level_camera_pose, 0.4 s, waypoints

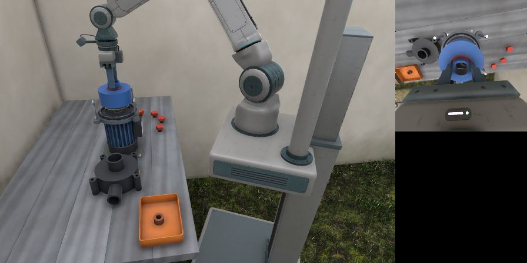R -303 348 901, -1 100 -1, -10 0 100, 43. Base. Camera 1401, 1 52 85, 100 -2 0
R424587475499600499490500600043 B500500500

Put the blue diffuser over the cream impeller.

R424589475499600499490500599033
